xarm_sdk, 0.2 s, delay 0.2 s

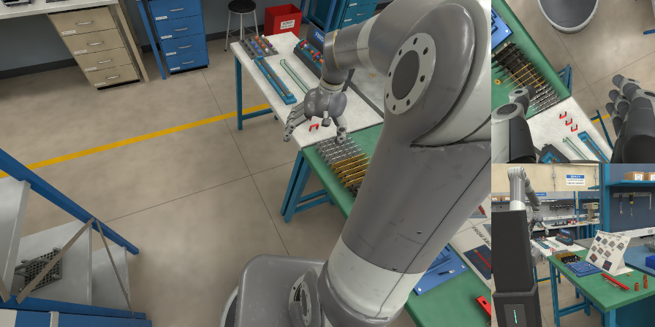R 539 -8 270, 0 0 -100, 14 99 0, 139, tips 0 -83 177, 30 80 179, 0 80 179, -30 80 179. Base. Camera 12 164 816, 58 5 -81, 9 -100 0
arm.set_servo_cartesian([539.4, -8.3, 270.3, 179.7, 0.0, 171.7])
arm.set_gripper_position(776)
arm.move_thumb(0.0, -82.7, 176.6)
arm.move_index(30.3, 79.7, 178.7)
arm.move_middle(0.0, 79.7, 178.7)
arm.move_ring(-30.3, 79.7, 178.7)
base.move(0.0, 0.0, 0.0)

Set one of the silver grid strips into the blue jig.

arm.set_servo_cartesian([559.2, -23.2, 256.1, 178.7, -0.1, 149.5])
arm.set_gripper_position(633)
arm.move_thumb(0.0, -72.2, 176.1)
arm.move_index(30.3, 62.3, 178.0)
arm.move_middle(0.0, 62.3, 178.0)
arm.move_ring(-30.3, 62.3, 178.0)
base.move(-0.2, 0.0, 0.0)
